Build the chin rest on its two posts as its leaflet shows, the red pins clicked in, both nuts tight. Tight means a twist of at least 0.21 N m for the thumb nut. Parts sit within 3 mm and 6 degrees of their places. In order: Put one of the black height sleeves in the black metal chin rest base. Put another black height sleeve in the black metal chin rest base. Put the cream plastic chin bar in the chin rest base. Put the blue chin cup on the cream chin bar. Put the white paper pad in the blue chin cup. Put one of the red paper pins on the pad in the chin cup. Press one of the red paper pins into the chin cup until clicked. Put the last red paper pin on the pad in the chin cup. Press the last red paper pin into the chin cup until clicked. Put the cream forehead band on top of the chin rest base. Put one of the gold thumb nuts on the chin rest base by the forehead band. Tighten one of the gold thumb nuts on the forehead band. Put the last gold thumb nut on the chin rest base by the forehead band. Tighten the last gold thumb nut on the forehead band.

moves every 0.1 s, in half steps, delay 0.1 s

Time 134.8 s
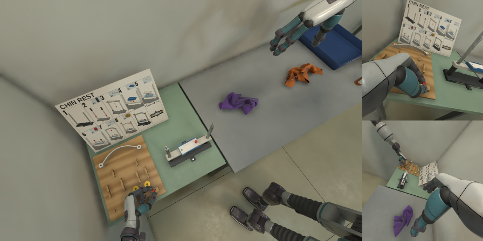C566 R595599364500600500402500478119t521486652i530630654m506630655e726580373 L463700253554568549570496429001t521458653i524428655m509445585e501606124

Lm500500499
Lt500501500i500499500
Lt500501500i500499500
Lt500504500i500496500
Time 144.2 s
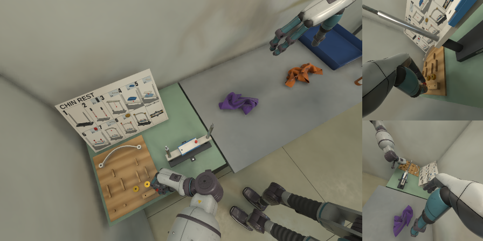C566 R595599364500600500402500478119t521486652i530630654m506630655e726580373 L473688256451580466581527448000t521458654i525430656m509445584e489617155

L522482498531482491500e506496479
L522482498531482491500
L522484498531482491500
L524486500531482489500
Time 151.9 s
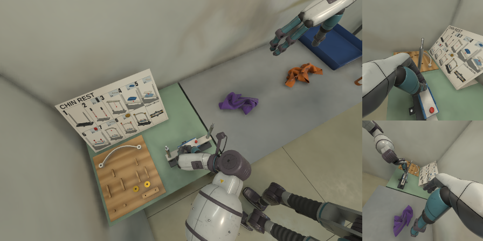C566 R595599364500600500402500478119t521486652i530630654m506630655e726580373 L499675296476579557592498540000t521452653i525436655m509446588e497641171

L502510500i501503499
L502510500i501502499m500500499
Lt500497499
hold
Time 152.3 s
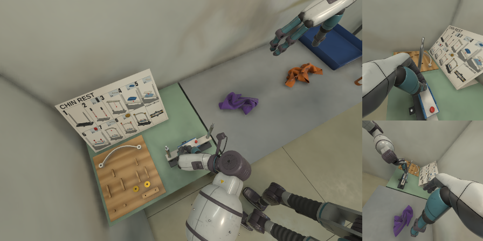C566 R595599364500600500402500478119t521486652i530630654m506630655e726580373 L500675296476579557592499540000t521452653i526436655m509446586e497641171

hold
hold
hold
L500510502
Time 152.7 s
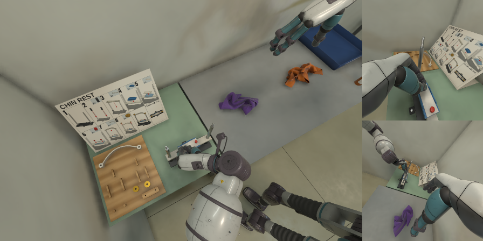C566 R595599364500600500402500478119t521486652i530630654m506630655e726580373 L500675296476579557592499540000t521452653i526435655m509446586e497641171

L502512502
L502514502
L502514502
L502516502
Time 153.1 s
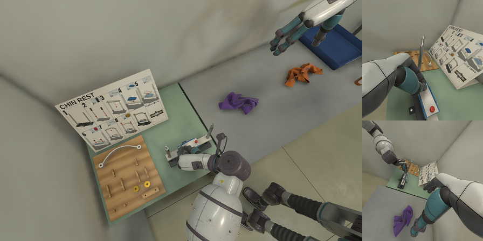C566 R595599364500600500402500478119t521486652i530630654m506630655e726580373 L500676296476578557591499540000t521452653i526435655m509446586e498642171

L502518502
Lt500498499
L502518504
Li500502499
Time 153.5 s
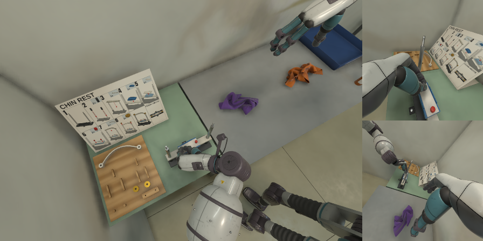C566 R595599364500600500402500478119t521486652i530630654m506630655e726580373 L500676296475578557591499541000t521452653i526435655m509446586e498642171

hold
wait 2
L500512504
L500508504
L498502504i500502500
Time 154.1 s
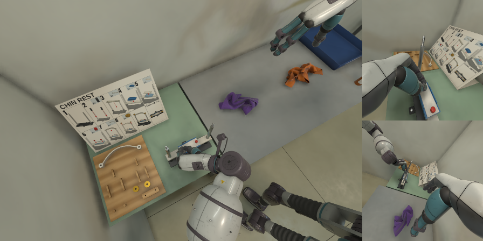C566 R595599364500600500402500478119t521486652i530630654m506630655e726580373 L500676296476578557591499540000t521452653i526435655m509446586e498642171

L498496502
L498488502
L500480500e490488501
L503476492
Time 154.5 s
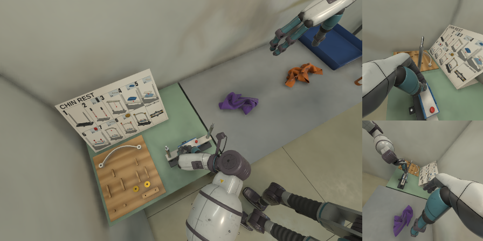C566 R595599364500600500402500478119t521486652i530630654m506630655e726580373 L499674296476579557592498540000t521452653i526435655m509446586e497641171

L506476481
L513480467
L518490456
L517498460e501488464
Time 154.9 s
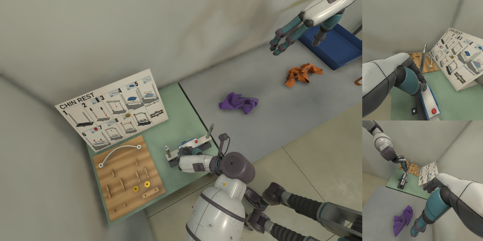C566 R595599364500600500402500478119t521486652i530630654m506630655e726580373 L502670291476579557592498540000t521452653i526435655m509446586e497639166

L511500469e500488472
L507500485
hold
hold
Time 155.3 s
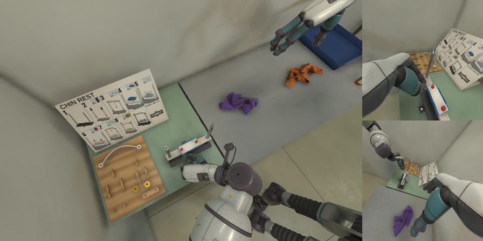C566 R595599364500600500402500478119t521486652i530630654m506630655e726580373 L504670285477579557592498540000t521452653i526435655m509446586e497637163

hold
L500500498
hold
hold
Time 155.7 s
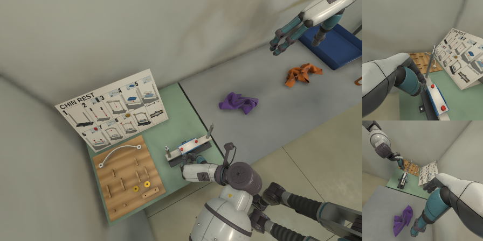C566 R595599364500600500402500478119t521486652i530630654m506630655e726580373 L504669285477579557592498540000t521452653i526435655m509446586e497637163

Li500503499
Li500502499
Lt500504501i499492502m500501505
Lt500519503i499475504m499497528
Lt498541504i504449502m498474556
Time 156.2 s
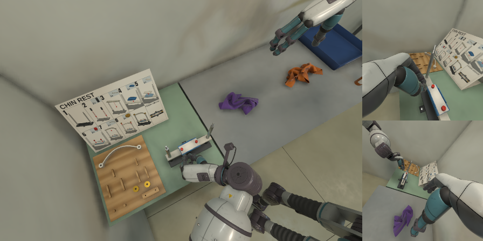C566 R595599364500600500402500478119t521486652i530630654m506630655e726580373 L504670285477579557592498540000t521457654i525426657m509447594e497637163

Lt501547501i506451498m500433561
Lt501540497i507459494m501435540
Lt501527495i506480496m502455513
Li503490498m501479500
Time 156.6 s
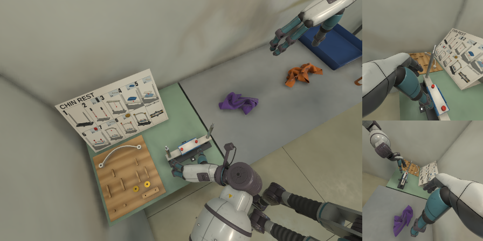C566 R595599364500600500402500478119t521486652i530630654m506630655e726580373 L504670285477579557592498540109t521507654i532373654m508381655e497637163

Lt500507498m501488499
hold
hold
L494500497496508500500t500494501i500502500m500502500
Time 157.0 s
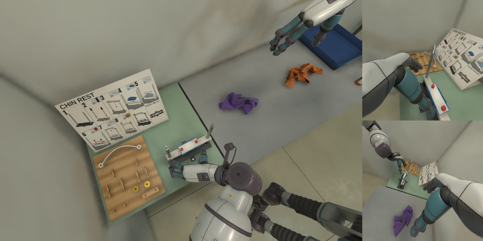C566 R595599364500600500402500478119t521486652i530630654m506630655e726580373 L504670285477579557592498540119t521514652i533371654m509370654e497637163

L487502491490516503500t500490501i500505500m500507500
L483502485486524505500t500488501i500507500m500510500
L480502482484528505500t500489500i501507499m500511500
L478502480483530508500t500489500m500511500
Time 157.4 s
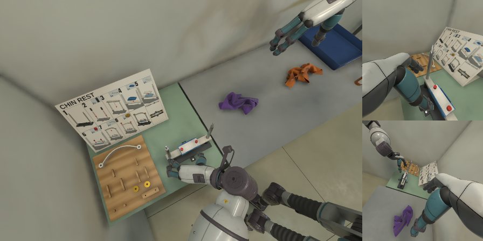C566 R595599364500600500402500478119t521486652i530630654m506630655e726580373 L501670283483584552597505525100t522501653i533381656m509380654e495630155

L476504480483532508500t500489500i500506499m500511500e489444449
L476504480482534506500t500489500i500507500m500511500
L476502478480534506500t500489500i500510500m500511500
L476502478481532508500t500489500i500511500m500511500
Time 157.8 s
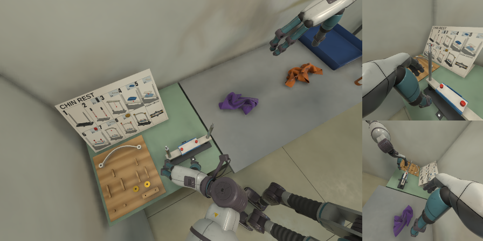C566 R595599364500600500402500478119t521486652i530630654m506630655e726580373 L496671278489590543599512500076t522488653i534390655m509393654e493619145

L476502480483532508500t500489500i500511500m500511500
L476502480483532508500t500491500i500511500m500511500
L476502480480534506500t500492500i500511500m500511500
L476504480480534506500t500492500i500511500m500511500
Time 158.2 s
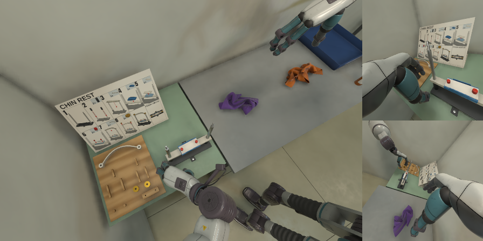C566 R595599364500600500402500478119t521486652i530630654m506630655e726580373 L491672273493595531595515474050t522476653i534404655m509407654e494610137

L476504482483532508500t500492500i500511500m500511500
L476504482483532508500t500491500i500511500m500511500
L476502480481532508500t500491500m500505500
L478502480480532506500t500497500i500506500m500504500e502464482
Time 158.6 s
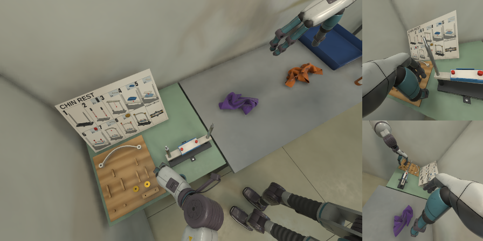C566 R595599364500600500402500478119t521486652i530630654m506630655e726580373 L486673268494598518585515449027t522466653i534417655m509420654e495604132

L478504482482532506500t500497500i500504500
L478504482483532508500t500500499i500502500
L478506480481532508500t500493499i499504499m500504499
L476502482481532508500t500498500i500501500m500500501
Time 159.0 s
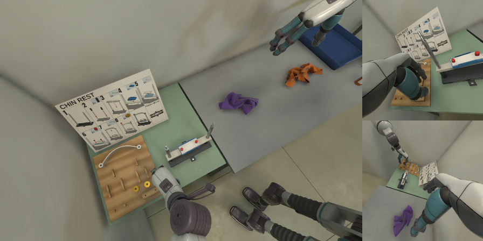C566 R595599364500600500402500478119t521486652i530630654m506630655e726580373 L481674264491599505569510429021t522463653i533421655m509422654e496598129

L477504484482532506500t500497499i500503499m500502499
L461508493484532505500t500502500i501499500m500498500
L445514509486530505500t500502501i500499500
L427518533494522503500
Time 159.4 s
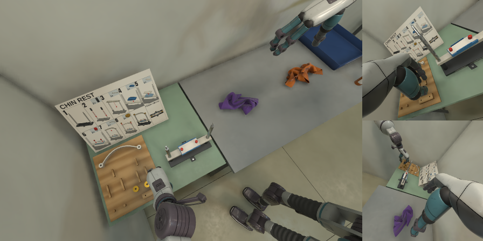C566 R595599364500600500402500478119t521486652i530630654m506630655e726580373 L473676262486599496550503413020t522462653i534422654m509422654e495596130

L416522552502512500500e476514546
L411522560508504497500e473516557
L413520564510500497500e475520558
L415520566510500499500e477524562
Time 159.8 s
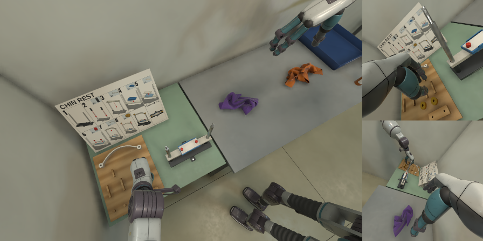C566 R594599364500600500402500478119t521486652i530630654m506630655e726580373 L454681274488599499545505411021t522463654i533422654m509421654e489600141

L415520566512500499500e480524564
L413522564512500499500e482522566
L413522564512498499500e482522570
L413522564510498499500
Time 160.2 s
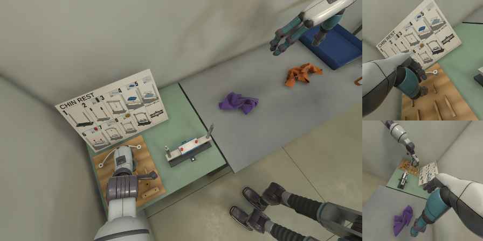C566 R595599364500600500402500478119t521486652i530630654m506630655e726580373 L435685288490599507545511411021t522463654i533421654m509421654e485604156

L419524561510500497500
L427518555510500499500
L440516545508498499500
L455512532506498499500
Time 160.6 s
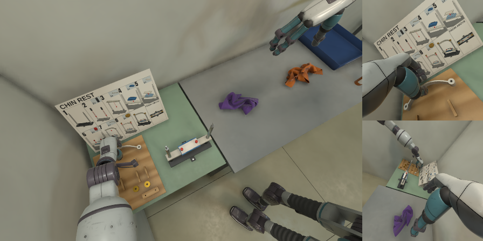C566 R594599364500600500402500478119t521486652i530630654m506630655e726580373 L419689301493599513545515412021t522463654i533421654m509421654e482609172

L470508523504500502500
L485506511502500502500
hold
hold
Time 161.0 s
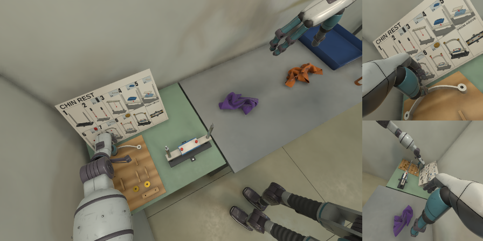C566 R595599364500600500402500478119t521486652i530630654m506630655e726580373 L415690304492599515545517412021t522463654i533421654m509421654e482610176

hold
hold
L500518500t500497499i500501500m500501500e500500502
L500534500500498502500i500501500e503508506
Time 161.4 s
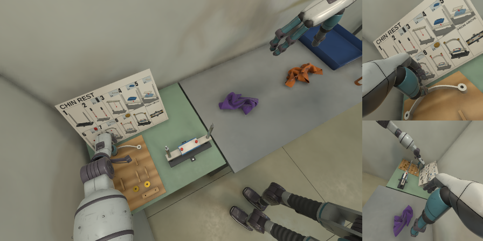C566 R595599364500600500402500478119t521486652i530630654m506630655e726580373 L415691304492599515545517412021t522463653i533422654m509421654e482610177

L502542500t500492498i500503499m500503499e505516508
L500538500t500498500i500502500m500502500e505516510
L500534500t500498501i500504501m500504501
L500524502t500499501i500503501m500503501
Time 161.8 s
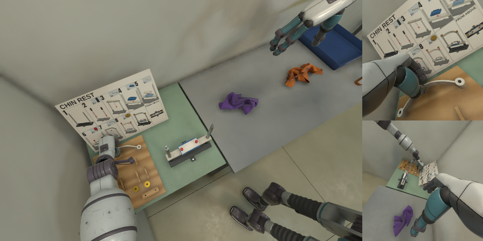C566 R595599364500600500402500478119t521486652i530630654m506630655e726580373 L415700304491599515546517413014t522458653i533424655m509424654e483614179

L500514500t500497500i500505500m500505500
Lt500496500i500507500m500506500
Lt500496500i500506500m500505500
Lt500496500i500506500m500505500
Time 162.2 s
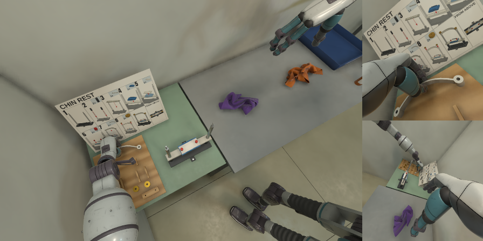C566 R595599364500600500402500478119t521486652i530630654m506630655e726580373 L415701304491598515546517413004t522455653i534431655m509430655e483615179

Lt500496500i500505499m500505499
Lt500497499i500503499m500502499
Lt501490496i499505497m499504497
Lt501484494i498508497m499506496
Lt502483494i498508497m499507497
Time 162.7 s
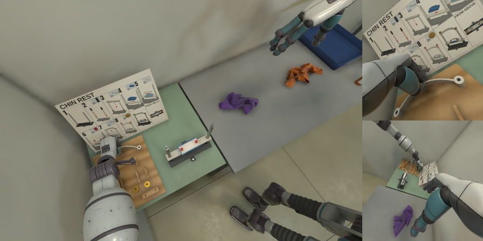C566 R595599364500600500402500478119t521486652i530630654m506630655e726580373 L415701304491599515546517413000t522453653i534433654m509433654e483615179

Li498509497
L500496500
L500478500
L500456500
